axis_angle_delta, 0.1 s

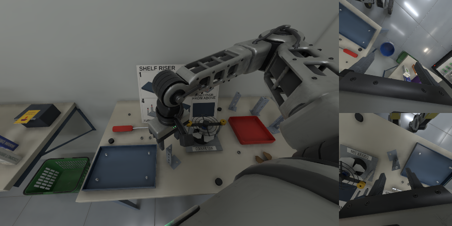R 294 -122 155, 0 0 -100, -21 98 0, 55. L 369 350 310, 0 0 -100, 0 100 0, 110. Base. Head -26 46. Camera 113 -35 497, 63 -30 -72, -44 -90 0

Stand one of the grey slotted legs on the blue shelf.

right position: -0.4 0.0 -1.5; rotation: -0.02 0.01 1.00 2.5
base: 0.0 0.0 0.0
head: -0.1 -0.1
